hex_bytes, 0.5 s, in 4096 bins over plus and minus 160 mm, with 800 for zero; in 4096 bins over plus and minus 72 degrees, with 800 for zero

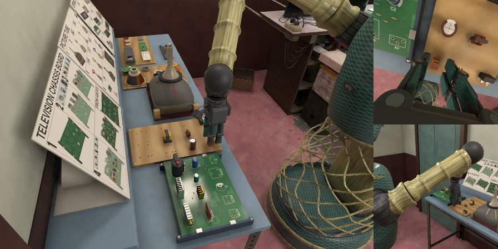R 102 611 651, 1 100 0, -25 0 97, 32. Camera 658, 1 65 76, 100 -2 0

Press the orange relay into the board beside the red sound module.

8077FE8D780780C801B6E
